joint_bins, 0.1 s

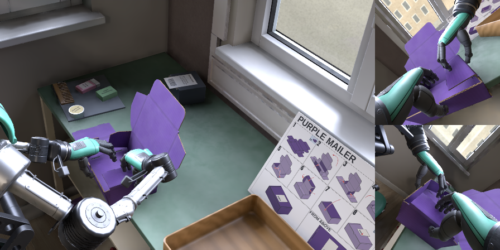R joints 46 43 -62 81 114 -57 -83, 458 -96 84, 1 30 -95, -3 95 30, 48, tips 15 15 124, 21 78 125, 5 77 125, -13 79 122, -27 81 109. L joints -4 12 -48 111 -49 -59 62, 402 -5 77, 41 -1 -91, -91 -1 -41, 69, tips 15 -5 124, 21 -90 126, 5 -89 125, -12 -90 122, -27 -91 108. Torso joints 291. Base. Camera -32 -1057 1141, 45 64 -62, 83 -55 5

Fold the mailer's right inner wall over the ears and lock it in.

128 132 124 137 115 140 142 114 128 124 129 128 126 129 127 128 128 128 126 128 128 126 128 128 128 128 128 129 128 127 178 128 128 128 128 128 128 128 128 128 128 128 128 128 128 128 128 128 128 128
